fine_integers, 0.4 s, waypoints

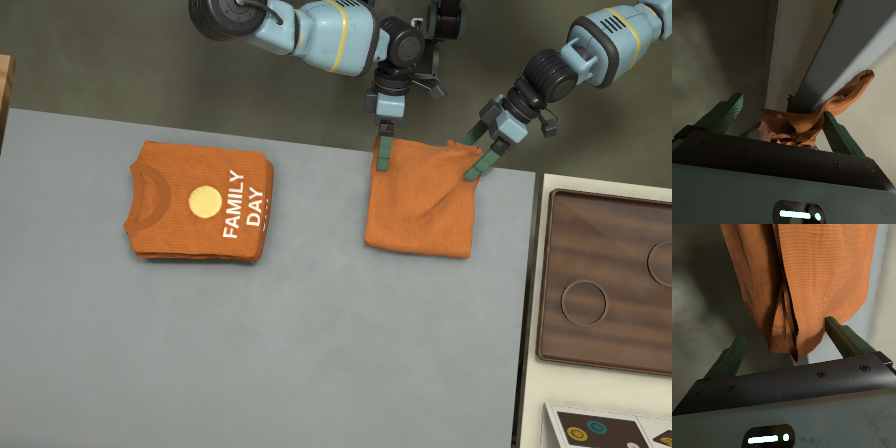R 515 -21 777, 75 0 -66, 66 0 75, 108. L 516 141 777, 65 -51 -56, 65 1 76, 108. Base. Camera 808 -81 2002, -11 -1 -99, -12 99 0
51544,-2149,77712,17184,17222,7785,10774,51589,14121,77697,17170,13398,2770,10773,0,0,0

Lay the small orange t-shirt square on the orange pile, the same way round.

53906,-2125,77587,17204,17232,7774,10769,52955,14172,77427,17198,13460,2742,10754,8,0,0
